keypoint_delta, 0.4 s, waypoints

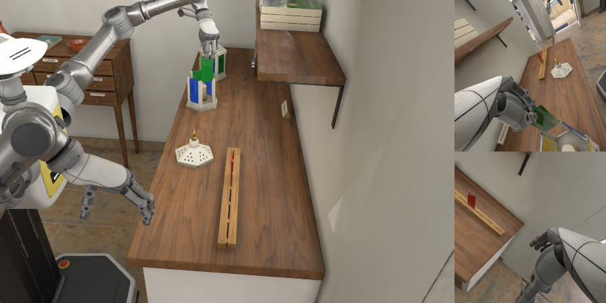R -201 524 526, 0 100 0, 100 0 4, 104, tips 9 -10 133, 25 112 135, 7 113 135, -11 113 131. L -59 554 1472, 3 100 -4, -47 5 88, 0, tips 17 -43 133, 26 -57 135, 6 -58 135, -11 -46 60. Base. Camera 1703, 2 58 82, 100 -4 0

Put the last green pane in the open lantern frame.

R500500499500501500500500500 L500519501502499499501499499t500485494i498508497m500507497r500500500 B500500500
